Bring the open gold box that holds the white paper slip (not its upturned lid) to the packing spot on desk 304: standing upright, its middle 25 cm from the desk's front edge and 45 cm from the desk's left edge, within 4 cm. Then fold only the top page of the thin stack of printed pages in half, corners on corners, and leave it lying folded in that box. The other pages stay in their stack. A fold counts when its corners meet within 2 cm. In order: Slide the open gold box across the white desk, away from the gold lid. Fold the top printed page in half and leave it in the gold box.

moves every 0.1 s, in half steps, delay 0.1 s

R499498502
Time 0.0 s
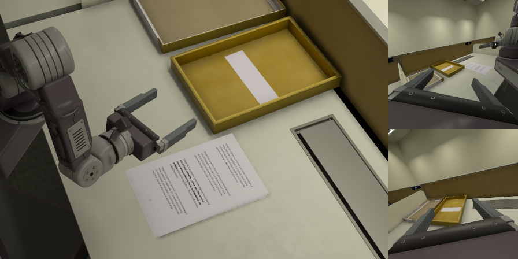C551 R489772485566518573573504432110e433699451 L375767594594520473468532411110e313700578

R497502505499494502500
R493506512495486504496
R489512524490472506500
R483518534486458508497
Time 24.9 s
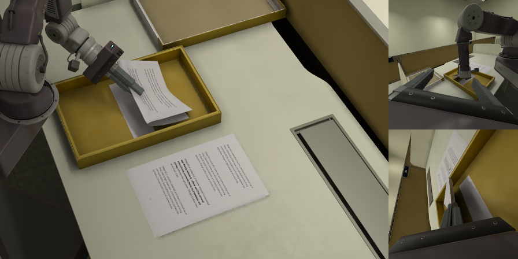C551 R462828540576552461439577483002e410729562 L375767594594520473468532411110e313700578

R476530486500500500510
R484520491
R490512494500500504515
R493506496497500517500
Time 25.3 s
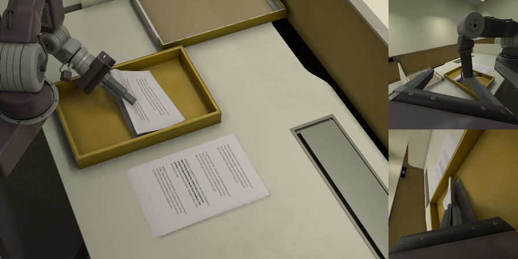C551 R458833538576552461438577483017e407734563 L375767594594520473468532411110e313700578

R495502497493500528509
R495502497490502534500
R493502496491502536512
R491500495490500538500
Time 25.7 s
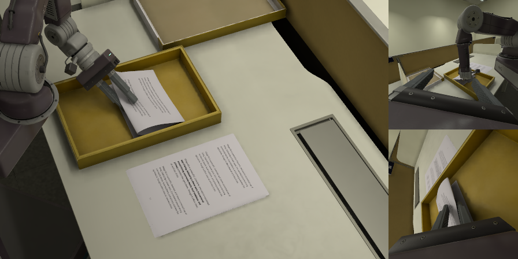C551 R457834538562566457422560479038e414726560 L375767594594520473468532411110e313700578

R490500494490500538514
R487500495489500535500
R487498495489500535508
R487494495491500536500
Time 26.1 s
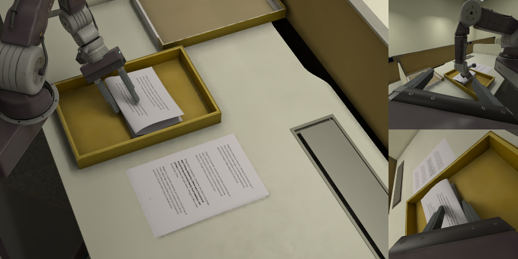C551 R454833537543576451410535475060e421719556 L375767594594520473468532411110e313700578

R491494495491500536500
R495492497489500535500
R497492496491500532500
R499492497494500527500
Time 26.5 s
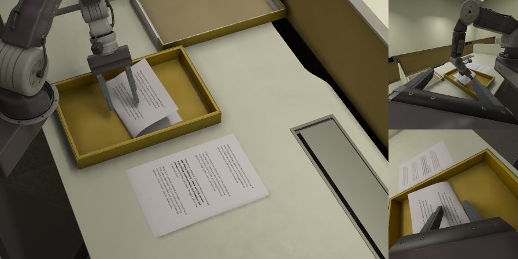C551 R453832536521582446404507474060e429717552 L375767594594520473468532411110e313700578

R501494498496500519503
R501496498497500510500
R498498499
hold
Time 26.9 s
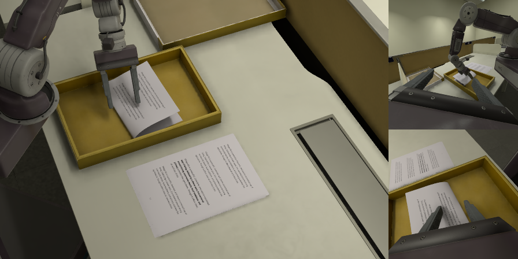C551 R453831537515582445403500474063e432717551 L375767594594520473468532411110e313700578

hold
hold
hold
hold
R508496477500492500481
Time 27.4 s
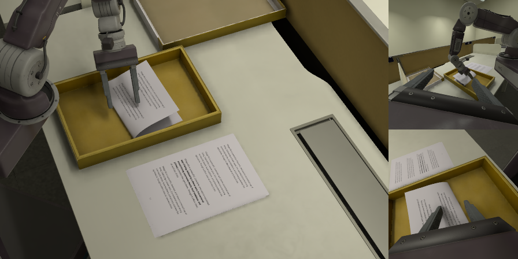C551 R453831537515582444403500474063e432717551 L375767594594520473468532411110e313700578

R518492452500482500460
R527488428500472500460
R529490415500466500460
R523512430500472500467
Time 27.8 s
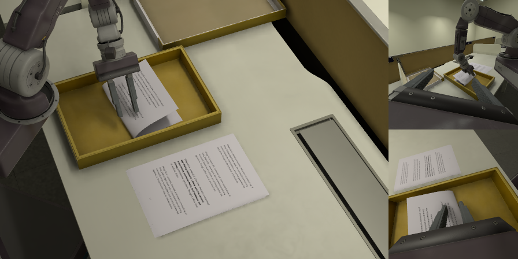C551 R458830523525582448410500457023e434712546 L375767594594520473468532411110e313700578

R513534457500482500500
R505542480
R501538494
R498524499
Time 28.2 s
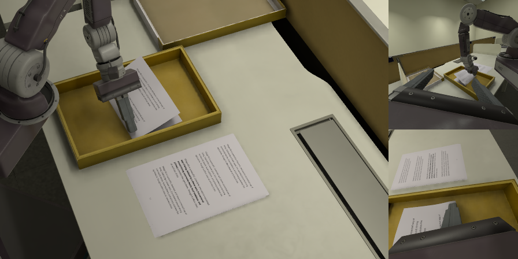C551 R460838518529582450413500450000e438718548 L375767595594520473468532411110e313700578

R498508499
hold
hold
hold
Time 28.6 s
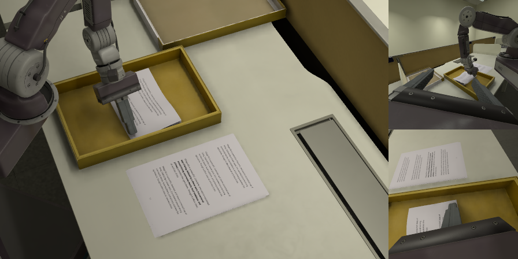C551 R460838518529581450413501450000e438719549 L375767594594520473468532411110e313700578

R501484498
R499464502
R487452520
R471452543
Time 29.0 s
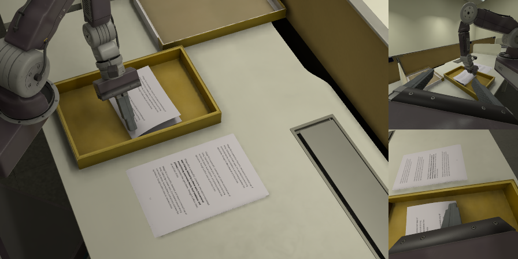C551 R459832519529582450413500450000e435713547 L375767594594520473468532411110e313700578

R460468567
R452488581
R447500587
R447502587
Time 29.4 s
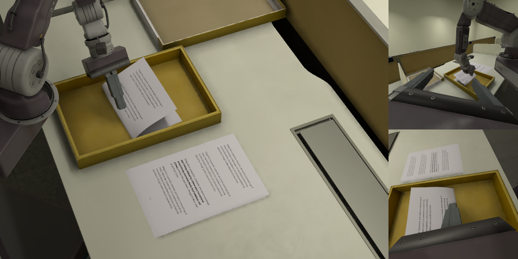C551 R450828536529581450413501450000e423712551 L375767595594520473468532411110e313700578

R449506583
R455512576
R470528550
R486542522
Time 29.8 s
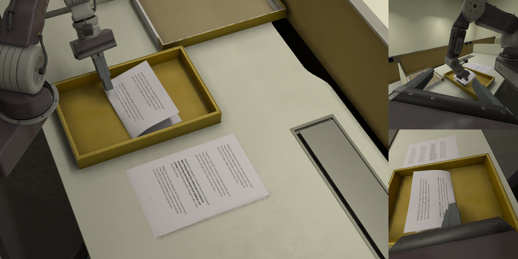C551 R440832551529581450413500450000e416718557 L375767595594520473468532411110e313700578

R495544504
R500538500
R501522498
hold
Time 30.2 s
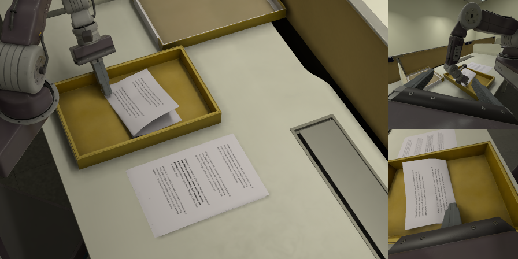C551 R440838552529581450413500450000e416725560 L375767594594520473468532411110e313700578

hold
hold
hold
R501486498
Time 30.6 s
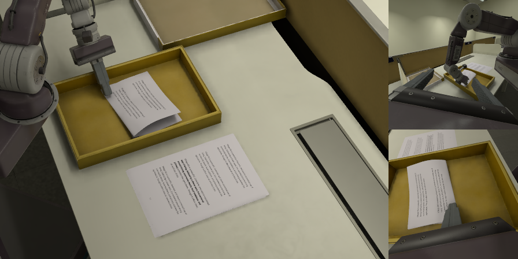C551 R440838552529581450413500450000e416725560 L375767594594520473468532411110e313700578

R501464498502500501510
R499434497502500501506
R494412499500500500525
R485404503499496502500
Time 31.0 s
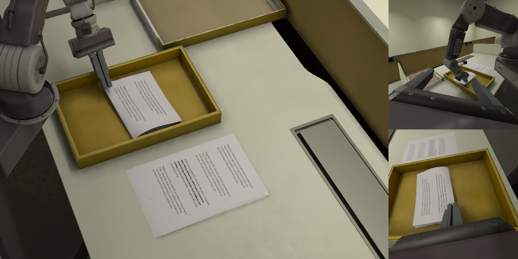C551 R440826552529582451413501450013e415714555 L375767594594520473468532411110e313700578

R475406509499494502539
R468408512500492500500
R465410513498492499527
R464410512497492501500
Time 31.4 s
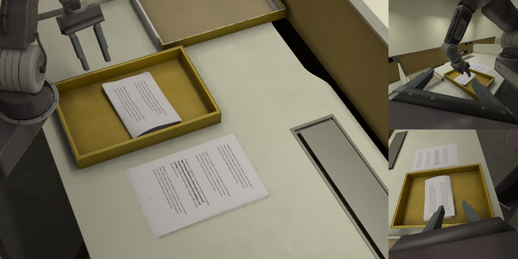C551 R434806555531582453416501445079e409701546 L375767594594520473468532411110e313700578

R465414513499492502511
R472432509
R481454505497498501500
R490476501497498501500
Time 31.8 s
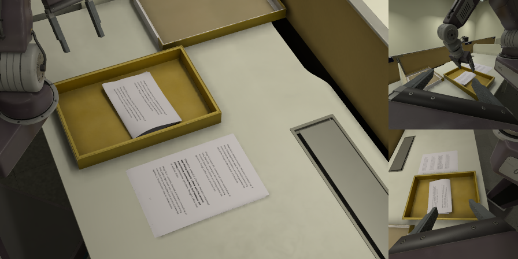C551 R428792557533583454419500442090e405695539 L375767594594520473468532411110e313700578

hold
R501498498
hold
hold
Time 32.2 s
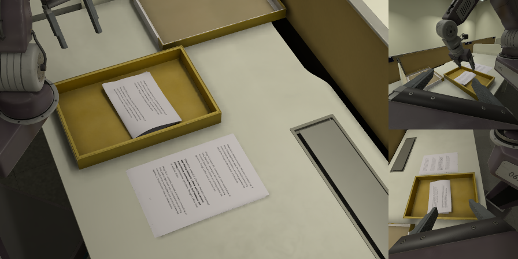C551 R427791557533582454419499441090e405695539 L375767594594520473468532411110e313700578

hold
hold
hold
hold
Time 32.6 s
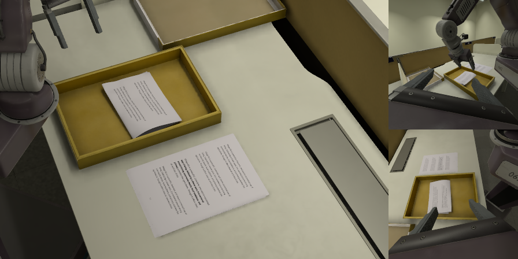C551 R427791557533582453419499441090e405695539 L375767594594520473468532411110e313700578

hold
hold
hold
hold
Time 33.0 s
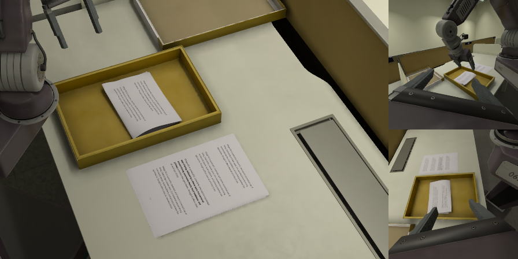C551 R427791557533582453419499441090e405695539 L375767594594520473468532411110e313700578

done
